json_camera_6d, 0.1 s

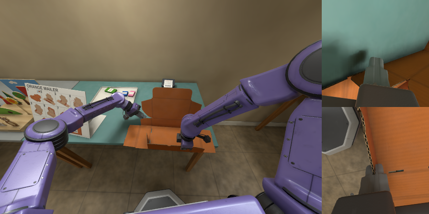R 123 219 586, 0 70 71, 8 -71 70, 3. L -116 72 745, 67 54 51, 74 -41 -53, 0. Base. Camera 638, 0 -69 -72
{"right": {"position": [0.123, 0.219, 0.586], "rotation": [-0.997, -0.053, 0.057, 0.077, -0.710, 0.700], "gripper": 0.003}, "left": {"position": [-0.116, 0.072, 0.745], "rotation": [0.078, -0.731, 0.678, 0.742, -0.412, -0.530], "gripper": 0.000}, "base": [0.000, 0.000, 0.000]}

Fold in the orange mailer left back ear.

{"right": {"position": [0.123, 0.220, 0.587], "rotation": [-0.997, -0.054, 0.054, 0.076, -0.704, 0.707], "gripper": 0.000}, "left": {"position": [-0.118, 0.080, 0.736], "rotation": [0.069, -0.743, 0.665, 0.742, -0.407, -0.532], "gripper": 0.000}, "base": [0.000, 0.000, 0.000]}
